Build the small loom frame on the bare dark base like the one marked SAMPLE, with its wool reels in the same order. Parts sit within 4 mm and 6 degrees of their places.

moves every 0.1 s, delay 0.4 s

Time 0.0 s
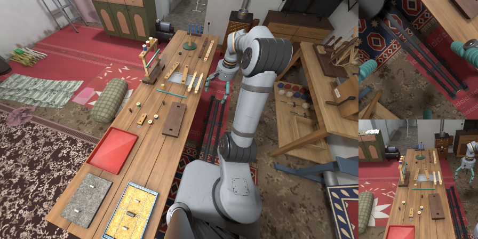C559 R557638385500600500405500532128e553546330

hold
B501500502
B505500508
B510500516
B515500524
B520500532
B525499540
B529497547
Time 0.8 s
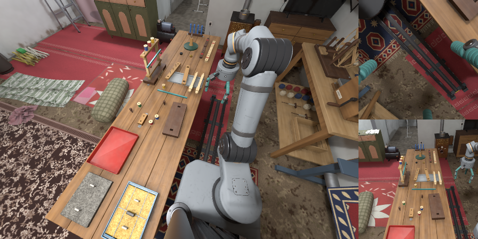C559 R557638386500600500405500532128e553546330

B534496553
B539495559
B544493565
B547489570
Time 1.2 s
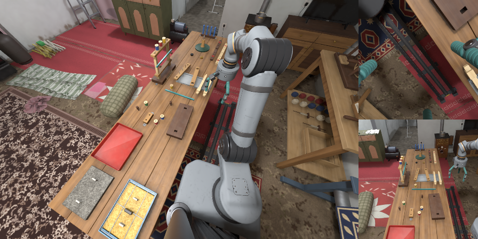C559 R557638386500600500405500532128e554546328

B549485573
B552482578
B554479580
B554475581
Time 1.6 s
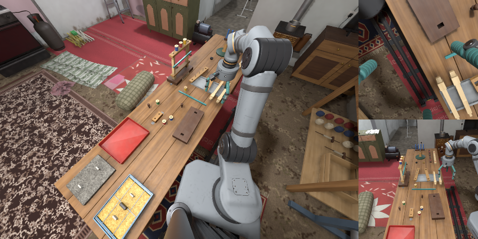C559 R557638385500600500405500532128e554546327

B553470582
B551466584
B549464584
B546462582
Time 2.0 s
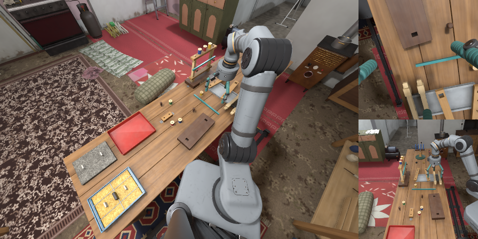C559 R557638385500600500405500532128e553546327

B542460579
B537460577
B532461574
B527462569
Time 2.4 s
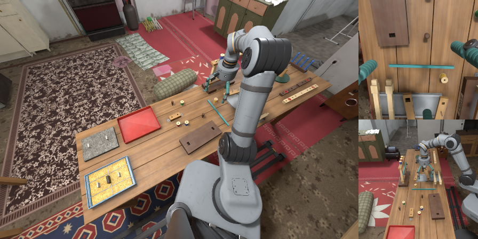C559 R557638386500600500405500532128e552546328

B523464563
B520467558
B516470553
B512474546
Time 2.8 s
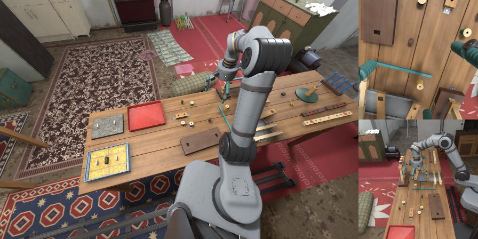C559 R557639385500600499405500532128e552546329

B509478539
B506482531
B505486524
B503491516
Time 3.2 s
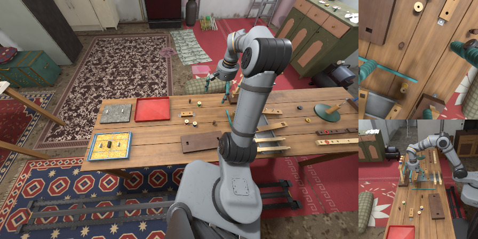C559 R557639385500600499405500532128e552546329

hold
hold
hold
hold
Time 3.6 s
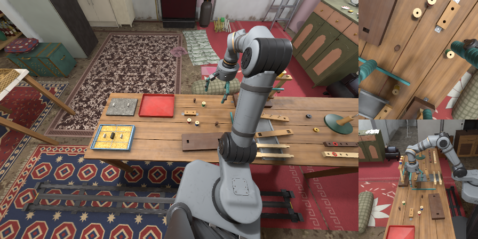C559 R557638386500600500405500532128e552546330

hold
hold
hold
R502499499500496500460
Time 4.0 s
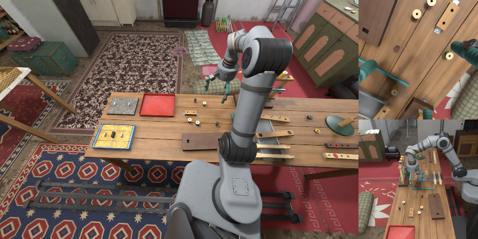C559 R557638385500600500405500532128e553546330

R506498497500491500460
R512499493500486500460
R517502490500483500460
R523506487500482500460
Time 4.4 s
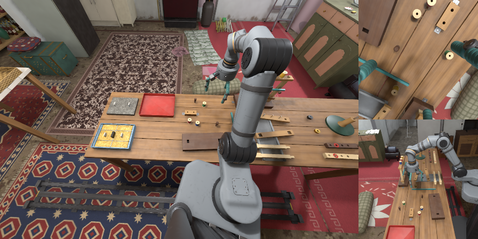C559 R557638385500600500405500532128e553546330

R528509484500481500460
R534512480500481500462
R539514477500481500500
R542517476499482500500
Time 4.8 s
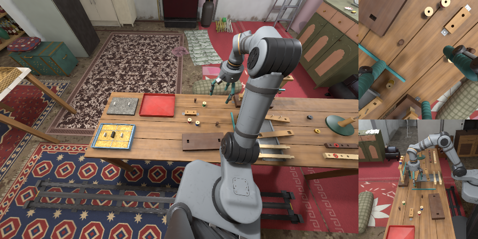C559 R563639382500600500401500510101e556545328

R543518475499482500500
R544519475500483500500
R544520475500484500500
R543520475500484499500
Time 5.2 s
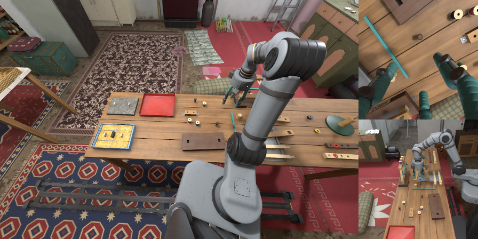C559 R578644373500600500402500481064e564543323

R543520475500484499500
R543520475500485499500
R543520475500485500500
R543521475499485500500
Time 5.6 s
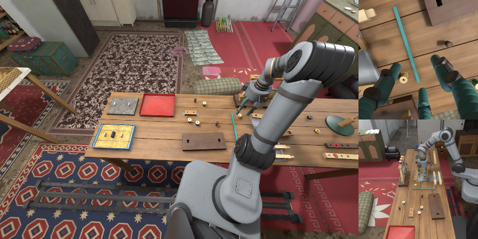C559 R597653362499600500410500457058e577543319

R543522475499485499500
R543522476500484499500
R542522476500484499500
R543523475500483499500
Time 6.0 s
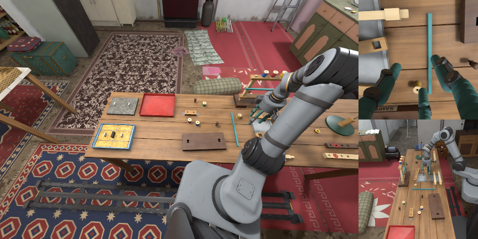C559 R615662351499600500422500437058e590546317

R542523476500483499500
R541522477500482499500
R539522478500481499500
R535521479500481500500
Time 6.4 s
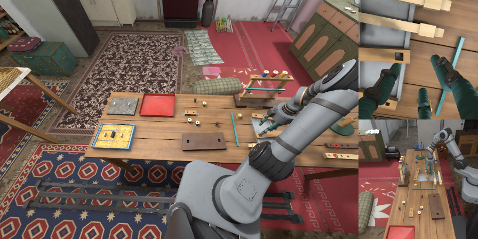C559 R634672340500600500439500421058e606551314

R530520482500481500500
R523517487500482499500
R516514491501483499500
R510510494500486499500
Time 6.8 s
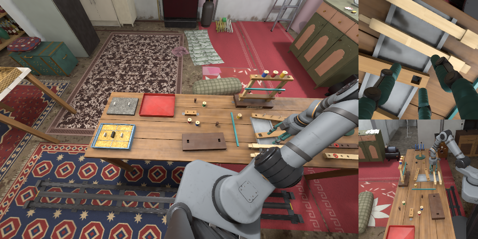C559 R651682330500600500463500407058e621559309

R507507496500491499500
R503504499500495499500
hold
hold
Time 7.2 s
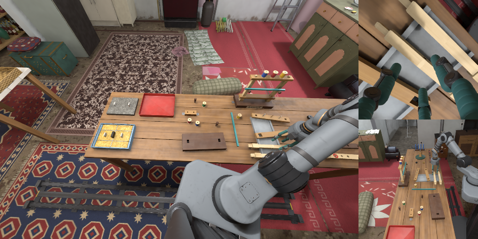C559 R660689325500600500489500401058e631567306

hold
R500509503
R500518505
R500524504
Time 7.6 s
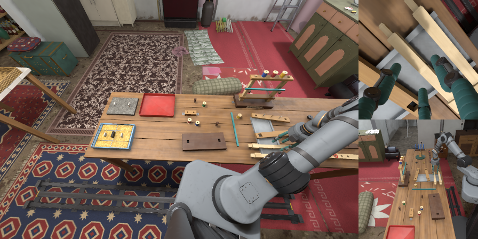C559 R661690324500600500495500400058e632568305

R500526501
R500522500
R500515500
R500508500
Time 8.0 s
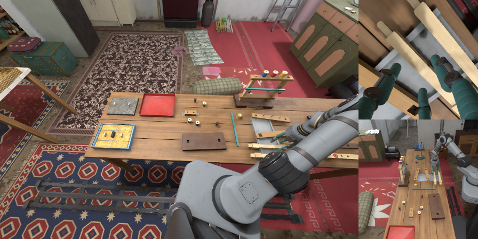C559 R661695326500600500495500400058e633571307

hold
hold
R500499500500500500466
hold
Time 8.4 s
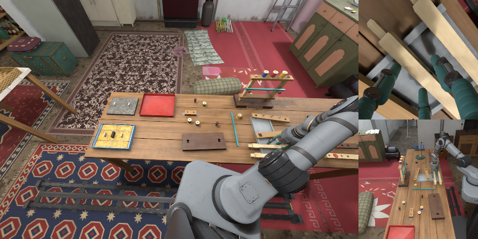C559 R661704326500600500495500400058e636578309

R500500500
hold
hold
hold
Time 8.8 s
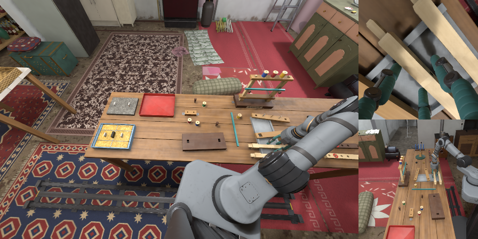C559 R661704326501600500495500400055e636579309

hold
hold
hold
hold
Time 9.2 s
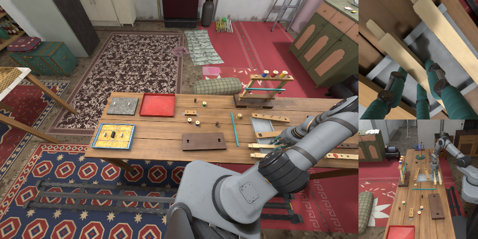C559 R661704326501600500495500400034e636579309

R500499500
R500493500
R500486500
R499481500
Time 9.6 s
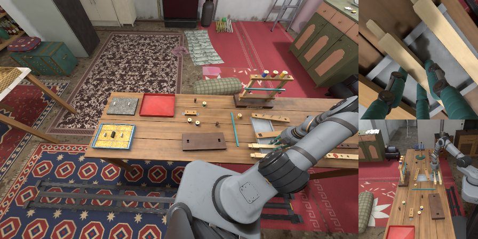C559 R661704326501600500495500400033e636579309

R499479500
R500481500
R500486500
R500493500
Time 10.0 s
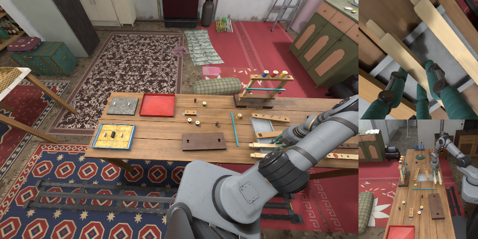C559 R661700326501600500495500400033e635576309

hold
R500500500
hold
R498498500
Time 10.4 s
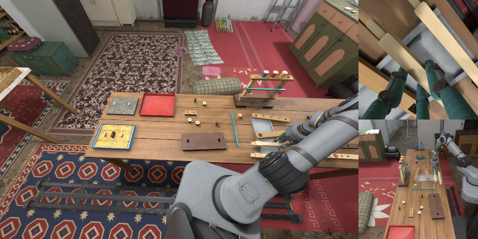C559 R661693326501600500495500400033e633571307

R493492500500503502500
R487486501500507504500
R483484502499511506500
R481487503499514508500
R481489503498516509500
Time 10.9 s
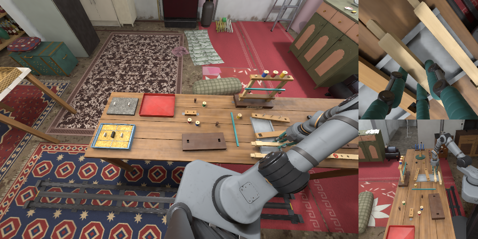C559 R660692326500600500495500400033e632570307

R481489503498517509500
R479489503497517509500
R477489504497517509500
R475488505496517509500
